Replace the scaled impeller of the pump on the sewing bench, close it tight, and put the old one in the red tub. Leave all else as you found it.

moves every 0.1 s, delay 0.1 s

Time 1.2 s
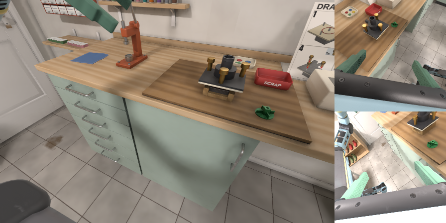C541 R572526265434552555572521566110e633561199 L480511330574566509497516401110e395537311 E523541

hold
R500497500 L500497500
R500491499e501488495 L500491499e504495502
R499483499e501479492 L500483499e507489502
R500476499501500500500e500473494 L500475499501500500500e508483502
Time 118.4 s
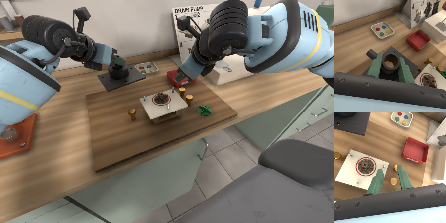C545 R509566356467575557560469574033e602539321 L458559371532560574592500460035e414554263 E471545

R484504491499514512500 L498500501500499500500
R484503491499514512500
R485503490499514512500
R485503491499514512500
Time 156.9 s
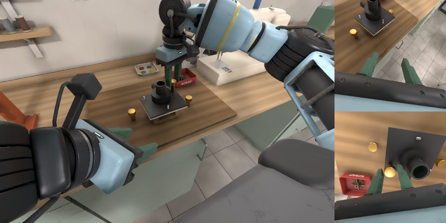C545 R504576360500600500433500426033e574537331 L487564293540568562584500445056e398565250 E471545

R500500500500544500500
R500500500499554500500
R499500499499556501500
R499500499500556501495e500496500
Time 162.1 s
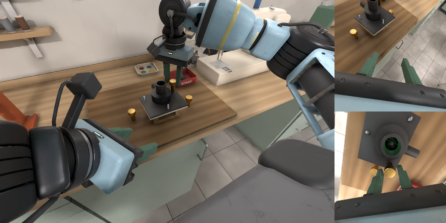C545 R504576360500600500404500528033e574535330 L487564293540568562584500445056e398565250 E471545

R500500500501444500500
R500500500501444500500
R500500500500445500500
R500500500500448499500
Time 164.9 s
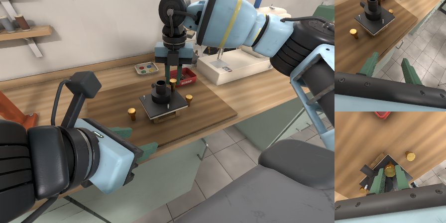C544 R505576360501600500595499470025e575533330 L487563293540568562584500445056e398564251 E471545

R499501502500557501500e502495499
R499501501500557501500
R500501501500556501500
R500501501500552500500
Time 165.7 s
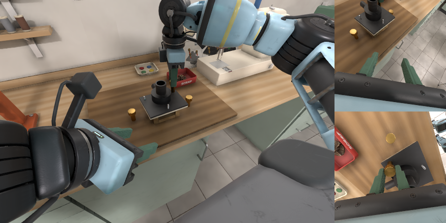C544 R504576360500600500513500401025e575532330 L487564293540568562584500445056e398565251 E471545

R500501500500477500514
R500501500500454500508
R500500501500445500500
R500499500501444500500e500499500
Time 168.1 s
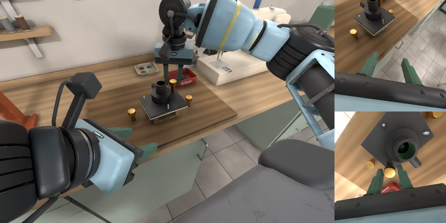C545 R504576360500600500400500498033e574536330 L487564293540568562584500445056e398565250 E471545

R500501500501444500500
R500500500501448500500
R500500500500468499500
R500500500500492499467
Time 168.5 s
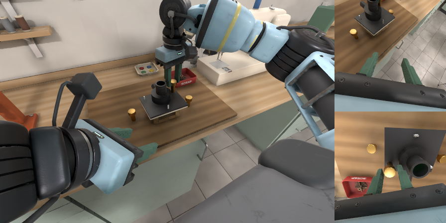C545 R504577360500600500432500427033e574537331 L487564293540568562584500445056e398565250 E471545

R500500500500520500500e502496499
R500500500500542500500
R499500499499552500500
R499500499499554501500
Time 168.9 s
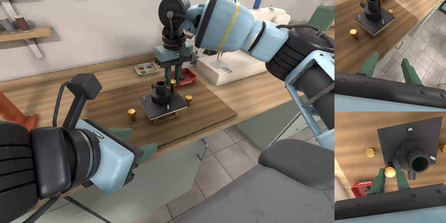C545 R504577361500600501409501459025e574537330 L487564293540568562584500445056e398565250 E471545

R499500499499555501500
R499500499500555501500
R499500499500554501500e500496500
R498500499499554501500
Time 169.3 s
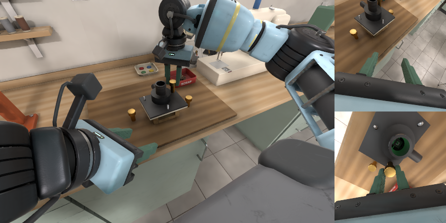C545 R504577361501600501407500538025e574537330 L487564293540568562584500445056e398565250 E471545

R498500499500554501500
R498500499500554501500
R498500499500554501500
R498500500500554501500
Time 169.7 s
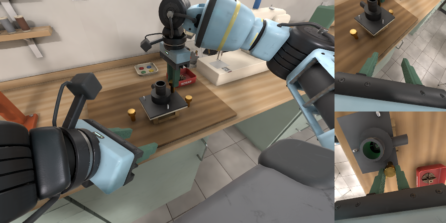C545 R505577360501600500472500596025e574536330 L487564293540568562584500445056e398565250 E471545

R498500500500554501500e502496499
R497500500500555501500
R497500500500555501500
R498500500500554501500
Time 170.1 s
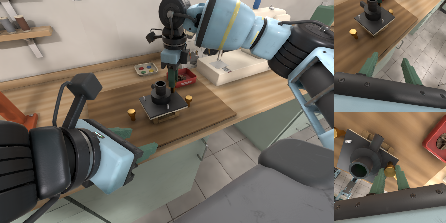C544 R505577360501600500541500591025e574535330 L487564293540568562584500445056e398565250 E471545

R498500501500554501500
R498500501500554501500
R498500501500554501500
R498500501500554501500e502496499
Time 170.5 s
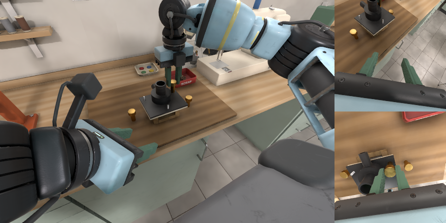C544 R505577360501600500597499525025e574535330 L487564293540568562584500445056e398565250 E471545

R498500501500548501500
R498500501500540501500
R499499501500533501500
R499499501500526501500
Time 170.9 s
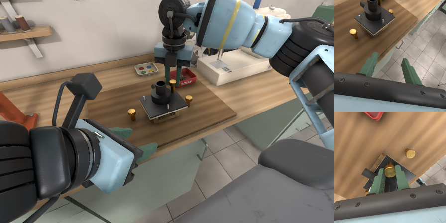C544 R504577360501600500595499470025e574533330 L487564293540568562584500445056e398565250 E471545

R499499501500515501500
hold
R499500501501503500500
hold
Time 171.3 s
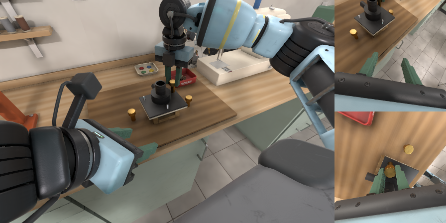C545 R504577360500600500589500454025e575533330 L487564293540568562584500445056e398565250 E471545

hold
R499500501500501501514
R499500501500501501511
R499500501500501500500
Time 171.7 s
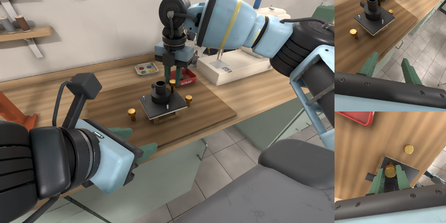C545 R504577360500600500588500453039e575533330 L487564293540568562584500445056e398565250 E471545

hold
R500497500500499500500
R500487500500492500500
R503477499500485500500
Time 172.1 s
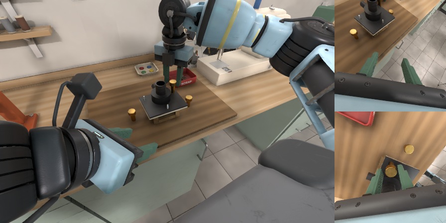C545 R504575360500600500590500457036e574532330 L487564293540568562584500445056e398565250 E471545

R517476497499481500500
R532483496499480500503
R538503496500480500500
R534523497500481500500
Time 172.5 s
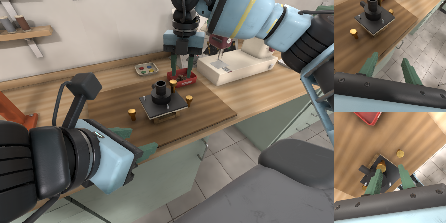C545 R513568359500600500598500481039e580531329 L487564293540568562584500445056e398565250 E471545

R520538498500481500500
R506543499500481500500e511514498
R499535500500481500500
R499522501500482500500
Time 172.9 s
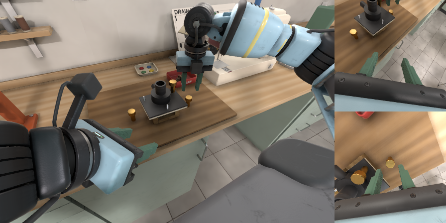C545 R520584358500600499599500510039e590537326 L487564293540568562584500445056e398565250 E471545

R500511500500489500500
R500503500500496500500
R500500500
hold
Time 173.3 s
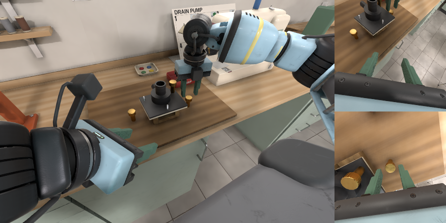C545 R520588359500600499597500524039e590539327 L487565293540568562584500445056e398565250 E471545

R500501500500499500497
R500507499500492500500
R500513499501486501500
R500514499501490501500
R500511500500496500500
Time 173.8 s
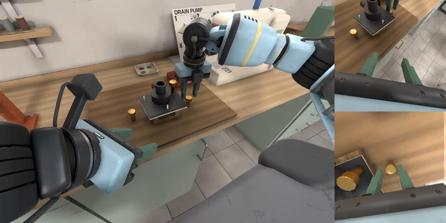C545 R520591358500600500593500536036e591541326 L487565293540568562584500445056e398565250 E471545

R500507500
hold
hold
R501500500500500500483
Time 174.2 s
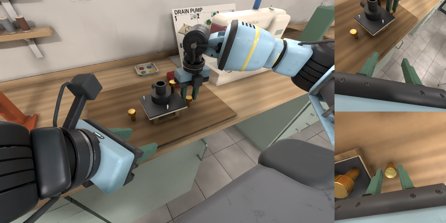C545 R520594358500600500593500538036e591542326 L487565293540568562584500445056e398565250 E471545

hold
R500500500
hold
hold
R500500500500500500492
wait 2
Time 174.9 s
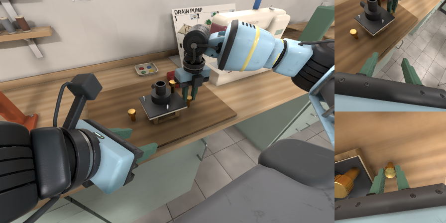C545 R520594358500600500593500538025e591542326 L487565293540568562584500445056e398565250 E471545

R500488500
R500476500500499500500
R500461500500492500500
R499453498500485500500
R491455490500481500500
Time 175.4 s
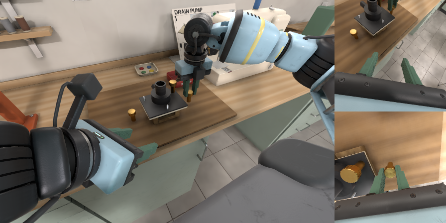C545 R520585358500600500591500542025e590539326 L487565293540568562584500445056e398565250 E471545

R481464481500480500500
R472480472500480500500e482487504
R466493466500481500500e479491505
R466500465500481500500e477496506
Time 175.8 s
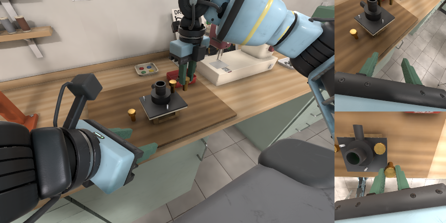C545 R513569351500600500575500566025e585533328 L487565293540568562584500445056e398565250 E471545

R471501470500481500500e478499506
R481504481500481500500e486501504
R491508491500482500500e493502502
R497507497500489500500
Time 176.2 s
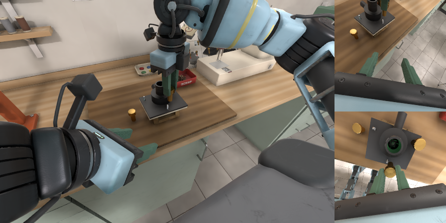C545 R501570339500600500553500585025e576531329 L487565293540568562584500445056e398565250 E471545

hold
hold
hold
R500500500
R499502499
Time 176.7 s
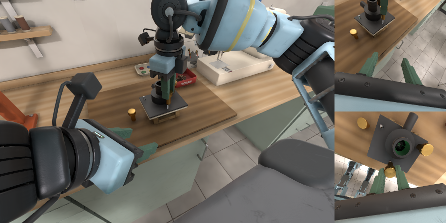C545 R500571338500600500544500590025e576532330 L487564293540568562584500445056e398565250 E471545

R498504499
R498505500
R500505500
R500505500
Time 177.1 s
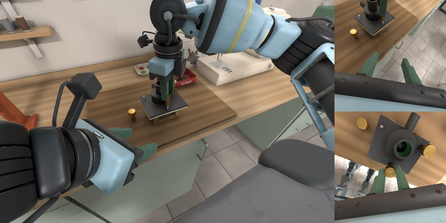C545 R499573337500600500544500590025e575532330 L487564293540568562584500445056e398565250 E471545

R500504500
R500504500
R500505500
R500505500
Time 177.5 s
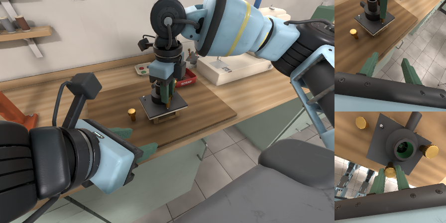C545 R500575337500600500544500590025e575533330 L487564293540568562584500445056e398565250 E471545

R500503500
R500500500
hold
hold
hold
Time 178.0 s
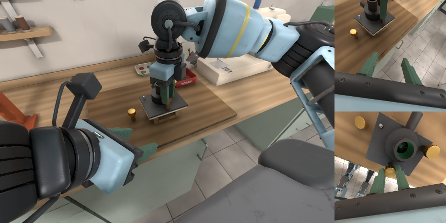C545 R500576337500600500544500590025e576534330 L487564293540568562584500445056e398565250 E471545

hold
hold
R500500500500500500514
R500500500500500500508
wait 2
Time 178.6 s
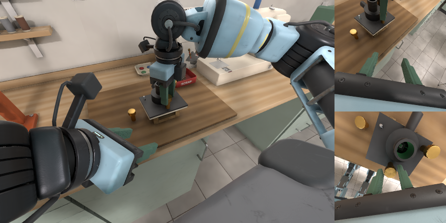C545 R500576337500600500544500590033e576534330 L487564293540568562584500445056e398565250 E471545

R500500500500497500500
R499500500500480500500
R499500500500460500500
R500500500500449500500
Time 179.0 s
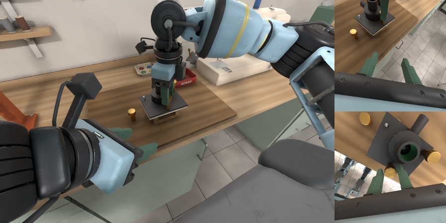C545 R499576337500600500516500599033e575535330 L487564293540568562584500445056e398565250 E471545

R501499500500447500500
R500499500500447500500e500500500
R500500500501447500500
R500500500501447500500
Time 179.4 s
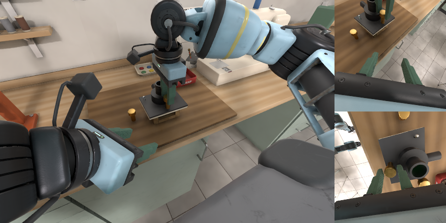C545 R500576337500600500441500581033e575536330 L487564293540568562584500445056e398565250 E471545

R500500500500447500500
R500500501500447500500
R500500501500447500500e501501500
R500500500500447500500
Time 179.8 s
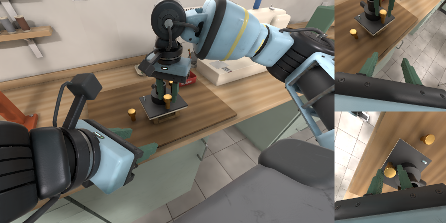C545 R500576338500600500403500524033e575538330 L487564293540568562584500445056e398565250 E471545

R500499500500447500500
R500500500500447500500
R500500500500447500500e500500500
R500500500501447500500
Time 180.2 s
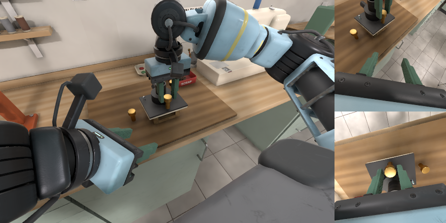C545 R500576338500600499415499448033e575539331 L487564293540568562584500445056e398565250 E471545

R500499500501449500500
R500500500500466500500
R500500500500490500488
R500500500500519500500
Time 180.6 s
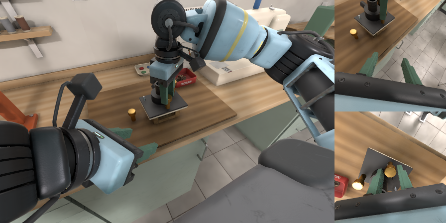C545 R499576338500600500458500409033e575539331 L487564293540568562584500445056e398565250 E471545

R500500500500542500500e503486498
R500500500500554500500
R500500500499556500500
R500500500499556500495e499496500
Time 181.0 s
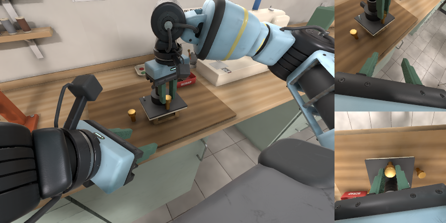C544 R499577338500600500413500450025e575537330 L487565293540568562584500445056e398565250 E471545

R500500500500556500500
R500500500500556500500
R500500500499556500500e501494499
R499500500500556500500
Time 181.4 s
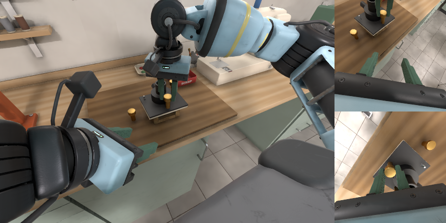C545 R500575337500600500409500541025e576533330 L487564293540568562584500445056e398565250 E471545

R499500500500556500500
R499500500500556500500
R499501500500556500500
R499501500499556500500e501495500
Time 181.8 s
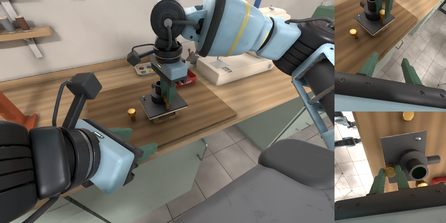C545 R500576337500600500459500591025e576533330 L487564293540568562584500445056e398565250 E471545

R499501500499556500500
R499501500500556500500
R499501500500556500500
R499501500500556500500e500495499
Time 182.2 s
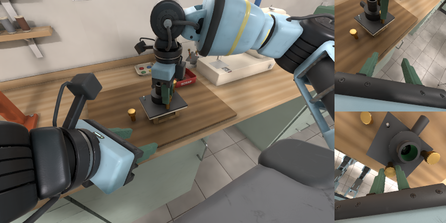C545 R500576337500600500549500587025e576531329 L487564293540568562584500445056e398565250 E471545

R499501500500556500500
R499501500499556500500
R499501500499556500500e502493498
R499501500500556500500
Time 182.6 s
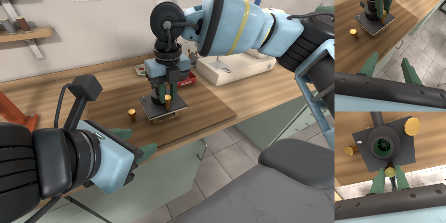C544 R500576338500600500598500522025e576528329 L487565293540568562584500445056e398565250 E471545

R499501500500556500500
R499501501500556500500
R499501500500556500500
R499501500500555500500e501493498
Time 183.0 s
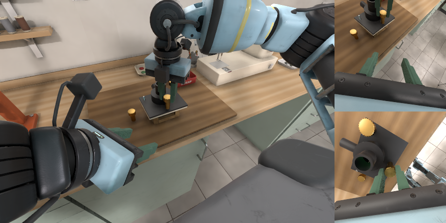C544 R500576338500600500587500451025e576527329 L487564293540568562584500445056e398565251 E471545

R499501500500553500500
R499501500500535500500
R500501500500514500500
hold
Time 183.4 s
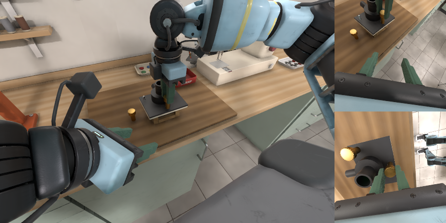C545 R500575337500600500543500410025e576524328 L487564293540568562584500445056e398565250 E471545

hold
R499501500500476500515
R499501500500453500508
R500501500500444500500
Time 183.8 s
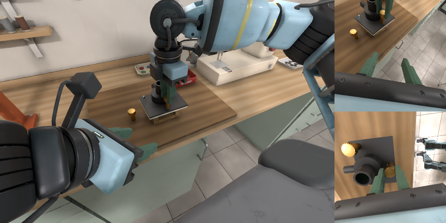C545 R499576337500600500569500428033e576525328 L487564293540568562584500445056e398565250 E471545

R500499500500444500500e500504501
R500500500500444500500
R500499501500444501500
R500500501500444500500e501505501
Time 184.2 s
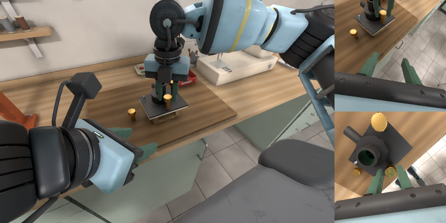C545 R499576337500600499600500503033e576528329 L487564293540568562584500445056e398565251 E471545

R500500500501444500500
R500500499501444500500
R500500500500444500500e502502500
R500500501500444500500
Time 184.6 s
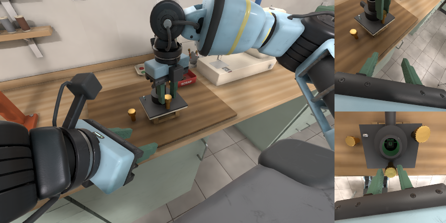C545 R499576337500600500572500569033e576530329 L487564293540568562584500445056e398565250 E471545

R500500500500444500500
R500501500500444500500
R500500500500445500500
R500500500500445500500e501501501
